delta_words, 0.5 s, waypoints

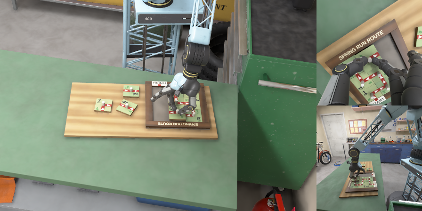R 177 1250 1157, -15 98 -12, -84 -6 54, 9, tips 0 -16 176, 30 110 168, 0 17 178, -30 110 168. Base. Camera 1320, 5 73 68, 100 -7 0

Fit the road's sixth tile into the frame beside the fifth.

R down 9 near 1 tipnear 2 close 9t500502500i500500500m500496499r500499500 B500500500
